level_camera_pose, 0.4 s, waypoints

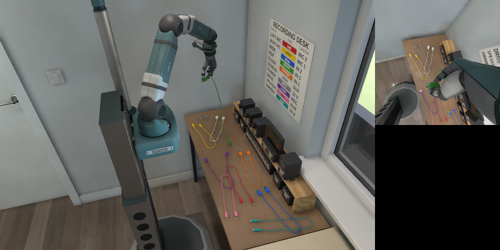R 32 749 1418, -44 80 -41, 59 60 54, 6, tips 16 33 124, 16 62 125, 6 45 62. Base. Camera 1219, -5 60 80, 100 9 0
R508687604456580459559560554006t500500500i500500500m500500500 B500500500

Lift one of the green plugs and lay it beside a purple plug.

R483720610470578445538562569000t502517494i502483494
